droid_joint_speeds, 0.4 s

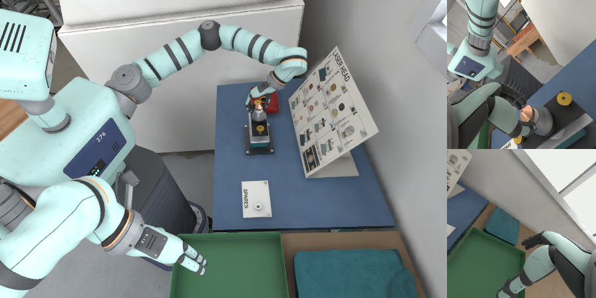R joints 118 71 -76 117 -126 100 -136, 480 -139 351, 0 0 -100, 100 0 0, 81, tips 13 -10 103, 18 89 104, 3 90 105. L joints 89 80 -83 74 -109 144 -12, 447 409 200, 0 1 -100, 87 49 0, 35, tips 12 -16 104, 18 -63 105, 4 -63 105. Torso joints 225. Base. Camera 636 -160 801, -32 48 -82, 91 41 -11

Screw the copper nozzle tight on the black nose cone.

[-0.01, 0.00, 0.00, 0.00, 0.00, -0.01, 0.00, 0.00, 0.000, 0.000, 0.000, 0.000, 0.000, 0.000, 0.000, 0.000, 0.000, -1.08, 0.42, 1.24, 0.37, 1.11, -1.46, 2.70, 0.57, 0.000, 0.000, 0.000, 0.000, 0.000, 0.000, 0.000, 0.000, 0.000, 0.003, 0.000, 0.000, 0.000]
